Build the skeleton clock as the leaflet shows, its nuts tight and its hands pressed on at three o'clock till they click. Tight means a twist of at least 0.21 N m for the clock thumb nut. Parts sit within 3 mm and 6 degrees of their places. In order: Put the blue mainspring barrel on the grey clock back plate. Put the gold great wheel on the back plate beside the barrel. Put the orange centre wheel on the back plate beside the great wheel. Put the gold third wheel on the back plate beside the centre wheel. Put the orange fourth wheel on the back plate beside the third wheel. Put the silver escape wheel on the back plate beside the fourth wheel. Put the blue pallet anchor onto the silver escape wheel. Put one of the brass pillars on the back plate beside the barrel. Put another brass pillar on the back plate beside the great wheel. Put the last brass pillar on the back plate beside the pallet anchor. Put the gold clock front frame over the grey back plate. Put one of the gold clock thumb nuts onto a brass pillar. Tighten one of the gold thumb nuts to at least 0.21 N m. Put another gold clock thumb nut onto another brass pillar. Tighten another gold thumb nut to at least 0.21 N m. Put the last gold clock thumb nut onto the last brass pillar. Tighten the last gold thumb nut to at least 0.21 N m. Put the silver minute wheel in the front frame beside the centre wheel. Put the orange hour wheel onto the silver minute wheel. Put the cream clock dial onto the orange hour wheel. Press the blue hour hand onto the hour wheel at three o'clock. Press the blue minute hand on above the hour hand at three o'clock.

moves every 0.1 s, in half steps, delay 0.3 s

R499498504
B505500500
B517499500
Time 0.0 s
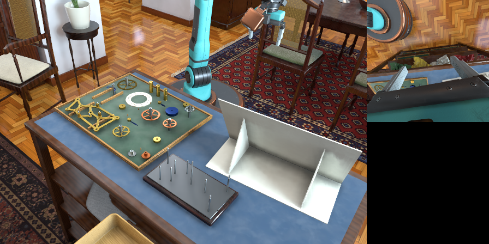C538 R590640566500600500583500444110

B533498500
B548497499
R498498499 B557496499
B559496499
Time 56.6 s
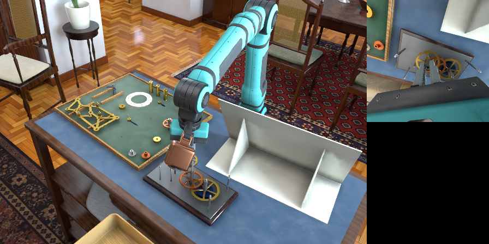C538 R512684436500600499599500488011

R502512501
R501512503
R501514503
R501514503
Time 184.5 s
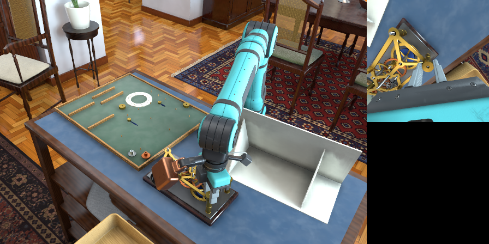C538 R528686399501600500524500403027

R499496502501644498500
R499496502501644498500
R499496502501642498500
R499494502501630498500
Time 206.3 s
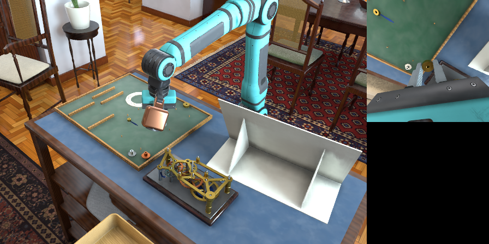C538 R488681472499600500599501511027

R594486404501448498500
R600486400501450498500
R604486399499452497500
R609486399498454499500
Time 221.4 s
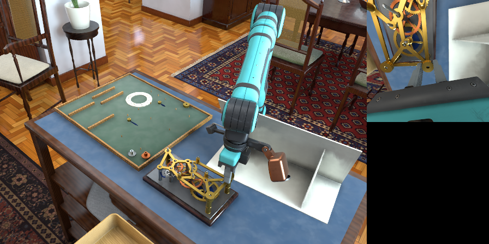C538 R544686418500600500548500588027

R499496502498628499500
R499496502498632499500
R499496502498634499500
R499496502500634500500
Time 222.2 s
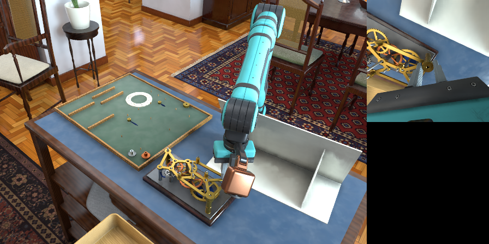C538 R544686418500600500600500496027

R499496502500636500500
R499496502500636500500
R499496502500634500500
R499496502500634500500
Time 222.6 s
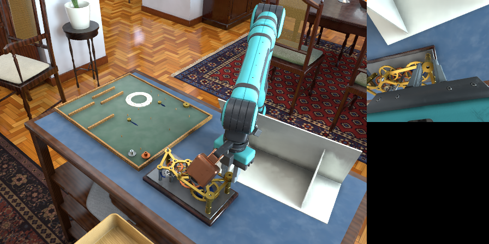C538 R544686418500600500571500429027

R499496502500634500500
R499496504500634500500
R499496504500622500500
R499496504500606500515
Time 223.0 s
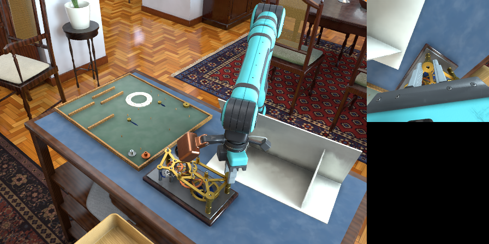C538 R544686418500600500505500400027

R499496504500572500508
hold
hold
R499498502500498500500
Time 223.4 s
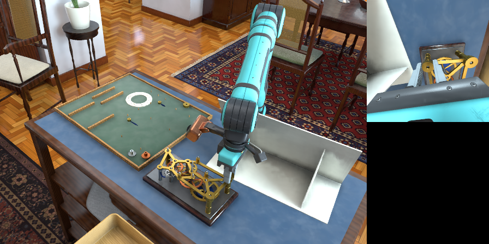C538 R544686418500600500436500423041

R499498502500472500500
R499498502500442500500
R501498503500408500500
R501496503500386500500
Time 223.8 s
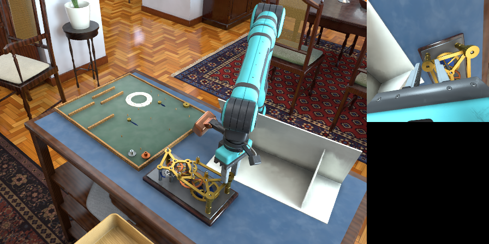C538 R543686418500600500428500430035

R501496503500372500500
R499496502499368502500
R499498502499366502500
R499498502499364502500
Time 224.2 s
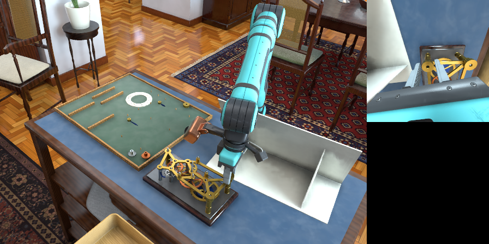C538 R544686418500600500461500408035

R501498503500364500500
R499496502500364500500
R499496504498366499500
R499496504498366499500
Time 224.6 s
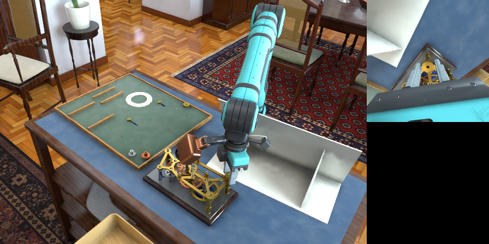C538 R544686418500600500531500405035

R499498504498366499500
R499498502500364500500
R499498502500364500500
R499496502500364500500
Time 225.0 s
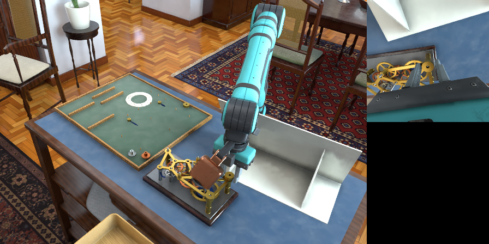C538 R544686418500600500587500450035

R499496502500364500500
R499496502500368500500
R499498502500378500500
R501498503501396498500
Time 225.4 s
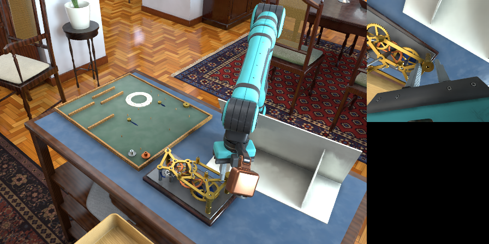C538 R544686418499600500598501522035

R501498504501428498500
hold
hold
R499496502500498500487
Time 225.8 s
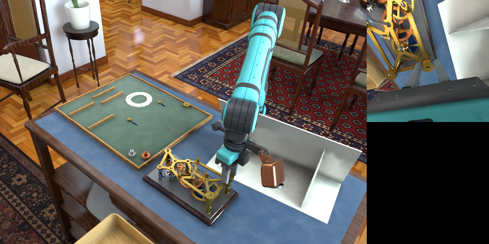C538 R544686418499600500562501578035

R499496502500500500500
hold
hold
R499496502500500500493
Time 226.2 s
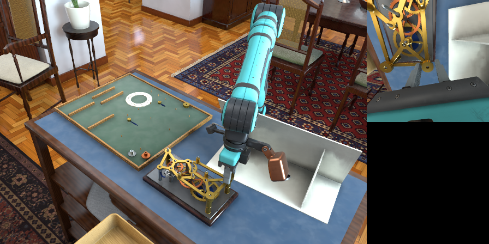C538 R544686418500600500548500588028

R499496502500500500504
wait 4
R499496502500528500500
R499496502500558500500
R499496502500594500500
R499496502500616500500
R499496502500628500500
R499496502500632500500
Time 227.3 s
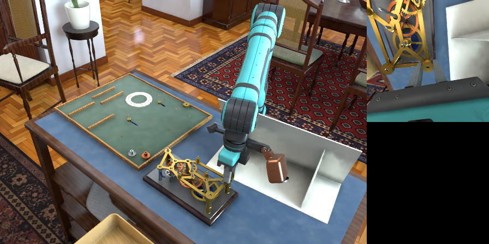C538 R544686418500600500562500579027

R499496502500634500500
R499496502500636500500
R499496502500636500500
R499496502500636500500
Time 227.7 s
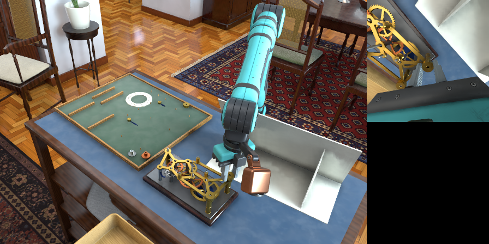C538 R544686418500600500595500531027

R499496502500636500500
R499496502500636500500
R499496502500636500500
R499496502500636500500
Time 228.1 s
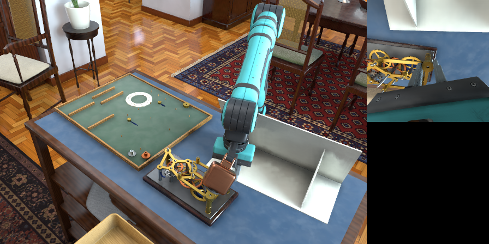C538 R544686418500600500592500460027

R499496502500636500500
R499496502500636500500
R499496502500636500500
R499496502500632500500
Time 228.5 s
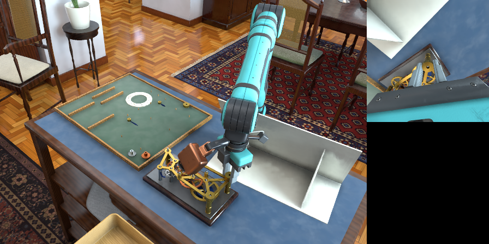C538 R544686418500600500532500405027

R499496502500622500500
R499496502500604500514
R499496502500572500508
hold
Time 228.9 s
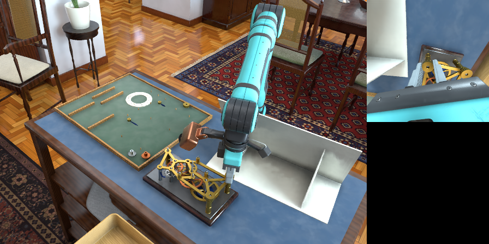C538 R544686418500600500469500405027

hold
R499498504500498500500
R499498504500472500500
R499498504500442500500
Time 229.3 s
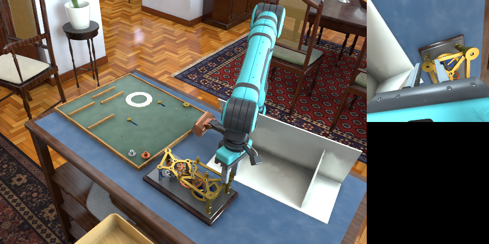C538 R544686418500600500429500430035

R499496502500410500500
R499496502500386500500
R499496502500372500500
R501498503500366500500
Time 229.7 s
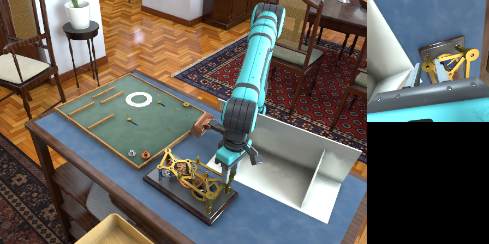C538 R544686418500600500436500423035

R501498503498364499500
R501498503498364499500
R499496504497366501500
R499496504497366501500
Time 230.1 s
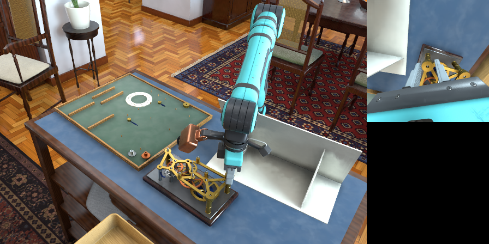C538 R544686418500600501504501400035

R499496502499366502500
R499498502500364500500
R499498502500364500500
R499498502500364500500
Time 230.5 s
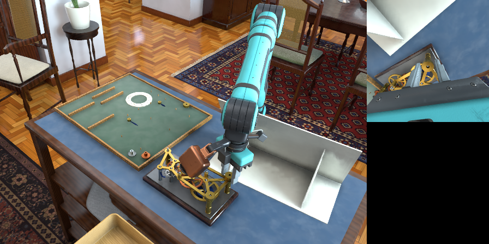C538 R544686418500600500570500428035

R499496504500366500500
R499496502500366500500
R499498502500366500500
R499498502501366498500
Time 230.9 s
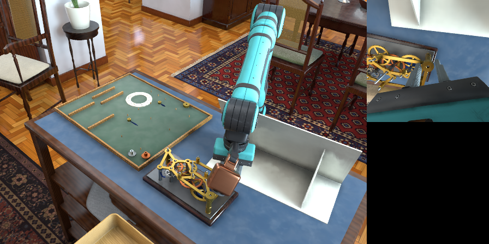C538 R544686418499600500599501485035

R499498502501378498500
R499496504501394498500
R499496502500428500500
hold
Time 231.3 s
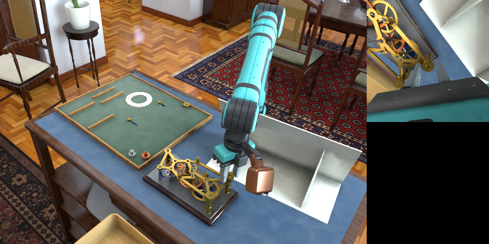C538 R544686418499600500584501555035

R501498503
R501498503500498500487
hold
hold
